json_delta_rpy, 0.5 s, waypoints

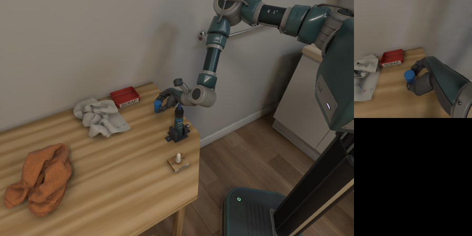R 589 -158 835, 68 21 -70, 29 -96 -1, 25, tips 16 27 124, 24 68 125, 7 67 125, -10 43 56, -22 42 51. Base. Camera 435 525 1469, 8 -70 -71, -99 -15 4

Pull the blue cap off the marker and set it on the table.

{"arm": {"position": {"x": -0.3, "y": 0.1, "z": -10.2}, "grip": 0.12, "thumb": {"thumb_x": 0.0, "thumb_y": 2.0, "thumb_z": -0.5}, "index": {"index_x": 0.0, "index_y": -0.5, "index_z": -0.5}, "middle": {"middle_x": -0.1, "middle_y": -0.5, "middle_z": -0.5}, "ring": {"ring_x": -0.1, "ring_y": 0.3, "ring_z": -0.4}, "little": {"little_x": 0.7, "little_y": -0.8, "little_z": 0.8}}, "base": {"forward": 0.0, "left": 0.2, "turn_left": 0.0}}
